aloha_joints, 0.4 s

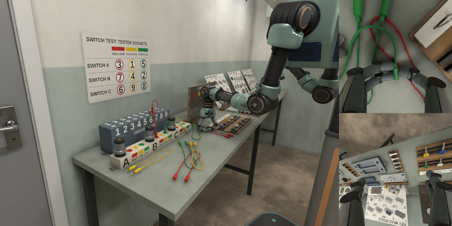R joints -3 11 138 1 -110 -92, 428 -294 223, 42 -15 -89, -6 98 -19, 126, tips 0 -75 146, 12 74 147, -12 74 147. L joints 7 -4 89 -4 -96 60, 455 211 2, 0 0 -100, -50 -87 0, 5, tips 0 13 129, 12 -10 130, -12 -9 130. Torso joints 822. Base. Camera -305 993 420, 79 -54 -28, -56 -83 1
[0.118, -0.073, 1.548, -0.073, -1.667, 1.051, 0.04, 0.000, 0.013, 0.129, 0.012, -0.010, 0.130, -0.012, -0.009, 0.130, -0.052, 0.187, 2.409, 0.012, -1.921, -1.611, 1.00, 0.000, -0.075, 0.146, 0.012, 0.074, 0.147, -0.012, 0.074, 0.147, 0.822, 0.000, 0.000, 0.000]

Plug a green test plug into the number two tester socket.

[0.118, -0.077, 1.604, -0.078, -1.722, 1.047, 0.00, 0.000, 0.008, 0.126, 0.012, -0.007, 0.129, -0.012, -0.007, 0.129, -0.053, 0.188, 2.409, 0.013, -1.921, -1.610, 1.00, 0.000, -0.075, 0.146, 0.012, 0.074, 0.147, -0.012, 0.074, 0.147, 0.822, 0.000, 0.000, 0.000]
